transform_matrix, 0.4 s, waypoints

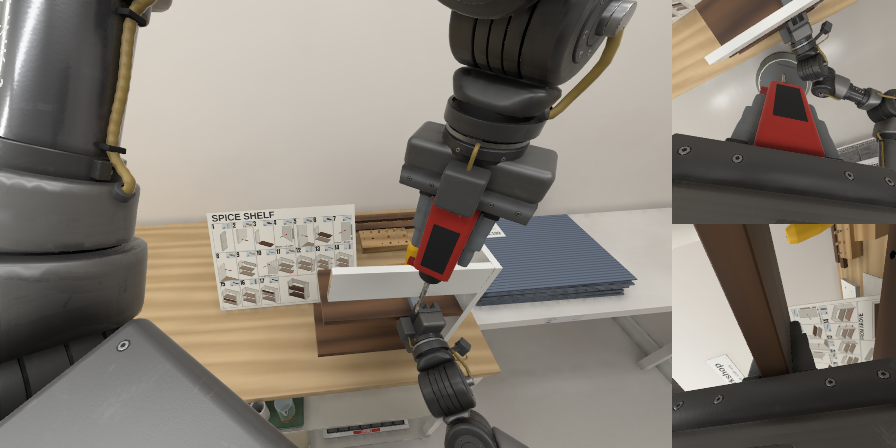R 524 114 237, 76 65 -1, -9 9 -99, 15. L 371 63 546, 1 2 -100, 0 -100 -2, 42. Base. Head 32 42. Camera 123 45 772, 63 40 -67, 54 -84 0
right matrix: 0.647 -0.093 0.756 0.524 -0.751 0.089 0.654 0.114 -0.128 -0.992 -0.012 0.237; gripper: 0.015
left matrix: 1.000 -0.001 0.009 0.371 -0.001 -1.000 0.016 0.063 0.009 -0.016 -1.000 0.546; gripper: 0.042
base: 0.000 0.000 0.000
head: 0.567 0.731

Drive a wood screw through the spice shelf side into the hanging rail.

right matrix: 0.557 -0.353 0.751 0.507 -0.645 0.386 0.660 0.117 -0.523 -0.852 -0.013 0.231; gripper: 0.000
left matrix: 1.000 -0.001 0.011 0.369 -0.001 -1.000 0.016 0.062 0.011 -0.016 -1.000 0.548; gripper: 0.033
